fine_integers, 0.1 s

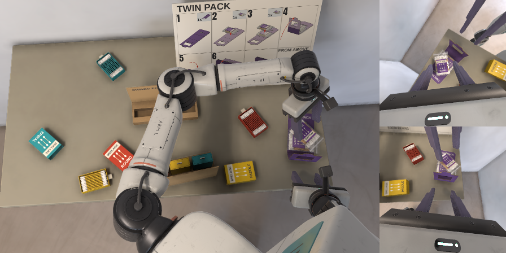R 422 1 71, 41 28 -87, 57 -82 0, 52. L 539 85 86, -4 -37 -93, -100 10 0, 66. Base. Camera 71 115 1147, 22 20 -95, 65 -76 -1
42218,100,7087,-27648,-8662,-7400,5154,53892,8510,8621,19044,-21022,3696,6571,0,0,0

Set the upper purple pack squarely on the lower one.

42224,91,7087,-27641,-8647,-7408,5154,54037,8499,7721,18946,-21098,3677,6571,-1,-2,-1
